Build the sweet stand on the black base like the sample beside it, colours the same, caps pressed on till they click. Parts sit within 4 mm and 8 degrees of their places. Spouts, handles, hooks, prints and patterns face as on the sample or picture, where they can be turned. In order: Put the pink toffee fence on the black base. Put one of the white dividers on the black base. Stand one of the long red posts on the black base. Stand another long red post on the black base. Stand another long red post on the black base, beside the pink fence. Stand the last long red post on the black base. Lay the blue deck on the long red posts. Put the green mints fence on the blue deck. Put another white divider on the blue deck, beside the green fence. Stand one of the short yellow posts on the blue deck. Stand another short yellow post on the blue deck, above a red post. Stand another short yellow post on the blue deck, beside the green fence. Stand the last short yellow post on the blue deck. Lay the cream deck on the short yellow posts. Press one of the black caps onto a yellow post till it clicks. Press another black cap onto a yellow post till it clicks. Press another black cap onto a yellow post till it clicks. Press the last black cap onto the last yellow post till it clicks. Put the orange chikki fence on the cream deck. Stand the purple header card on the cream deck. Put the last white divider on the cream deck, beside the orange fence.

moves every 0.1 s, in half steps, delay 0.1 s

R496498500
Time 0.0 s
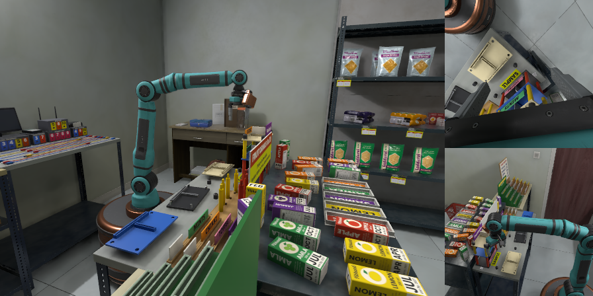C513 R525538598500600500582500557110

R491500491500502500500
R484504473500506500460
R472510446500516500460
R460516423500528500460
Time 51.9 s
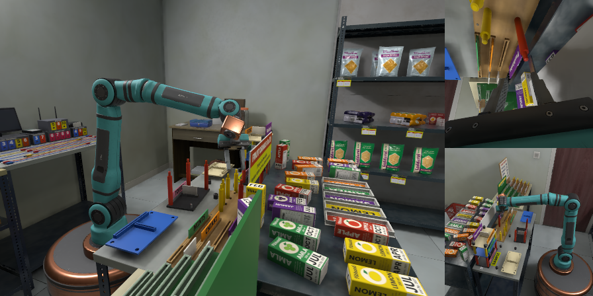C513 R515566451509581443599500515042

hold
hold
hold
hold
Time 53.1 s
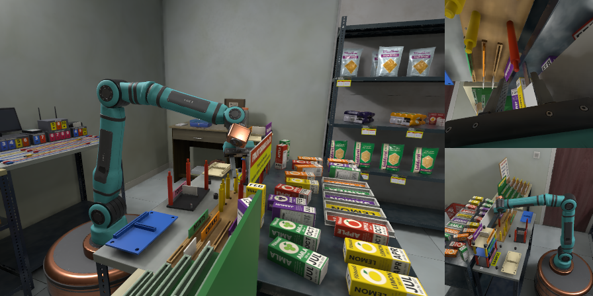C513 R517573450509581442599500516042

R496580500
R498560500
R496532500
hold
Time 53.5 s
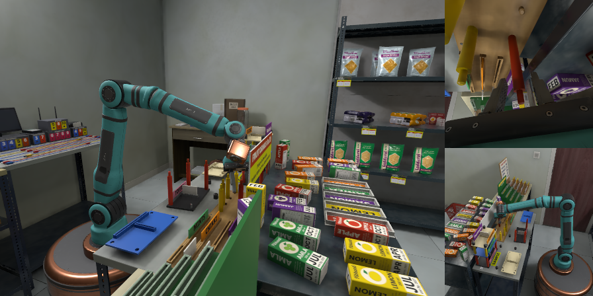C513 R517586450509581442599500516042

hold
R498496502500500500460
R498496502500500500460
R498498500500500500466
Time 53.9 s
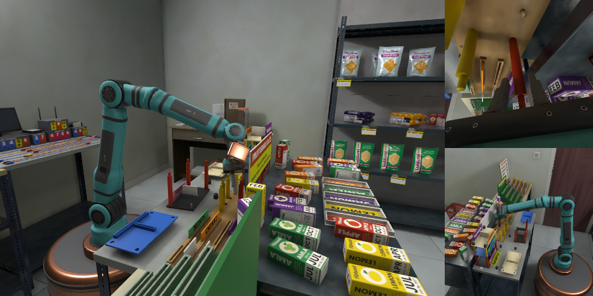C513 R517587450509581442599500516023

R498498500
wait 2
R498478500
R496458498
R485440487500492500500
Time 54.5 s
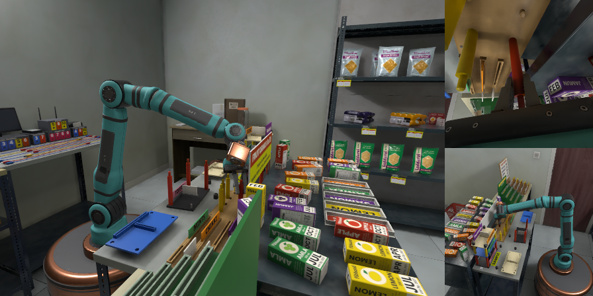C513 R517587450509581442599500516017

R470438476500480498500
R445452468500468498500
R422470472500462498500
R405486493500458500500
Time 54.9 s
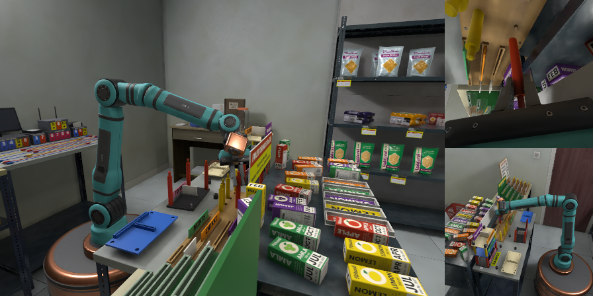C513 R513577447515581444597500525017

R399492516500456500500
R398492536500454500500
R401494547500454500500
R404494553500456498500
